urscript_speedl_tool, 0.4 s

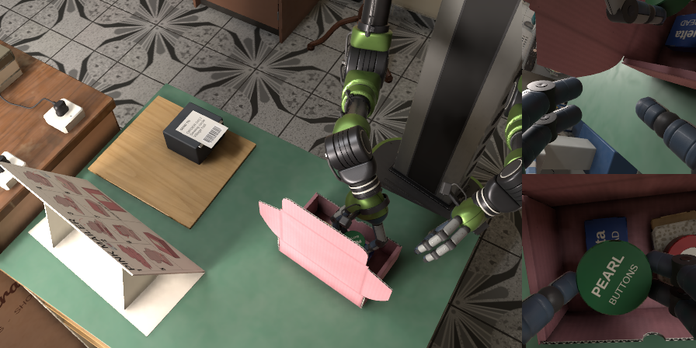R 165 1083 537, -13 96 -24, -78 6 63, 46, tips 0 -29 145, 12 35 147, -12 34 146. L 296 1039 493, -79 37 -49, 6 84 54, 40, tips 0 29 145, 12 -28 147, -12 -28 147. Base. Camera 1989, -3 83 55, 100 4 0

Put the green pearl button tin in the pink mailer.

speedl(in_tool([0.000, -0.002, 0.001, 0.01, 0.00, 0.00]), a=5) # right
rq_move(191) # right
set_thumb([0.000, 0.000, 0.000]) # right
set_index([0.000, 0.000, 0.000]) # right
set_middle([0.000, 0.000, 0.000]) # right
speedl(in_tool([0.000, 0.000, 0.000, 0.00, 0.00, 0.00]), a=5) # left
rq_move(174) # left
set_thumb([0.000, 0.000, 0.000]) # left
set_index([0.000, 0.000, 0.000]) # left
set_middle([0.000, 0.000, 0.000]) # left
set_base([0.000, 0.000, 0.000])
